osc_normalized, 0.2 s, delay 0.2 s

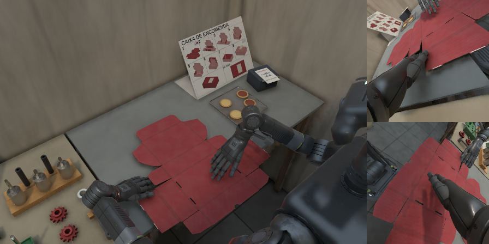R 380 -112 880, -2 -24 -97, 4 97 -24, 30, tips 56 104 75, 26 143 97, 4 154 102, -17 145 98, -40 123 85. L 511 283 825, 1 -5 -100, -17 98 -5, 29, tips 56 -104 74, 26 -141 101, 5 -154 101, -18 -145 97, -40 -123 85. Base. Camera -52 499 1838, 55 -44 -71, -62 -78 0

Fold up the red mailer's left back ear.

[0.035, -0.018, -0.105, -0.006, 0.000, -0.001, 0.39, 0.000, 0.000, 0.000, 0.000, 0.000, 0.000, 0.000, 0.000, 0.000, 0.000, 0.000, 0.000, 0.000, 0.000, 0.000, 0.000, 0.000, 0.000, 0.000, 0.000, 0.000, 0.40, 0.000, 0.000, 0.000, 0.000, 0.000, 0.000, -0.006, 0.002, 0.003, 0.000, 0.000, 0.000, 0.000, 0.000, 0.000, 0.000, 0.000, 0.000]
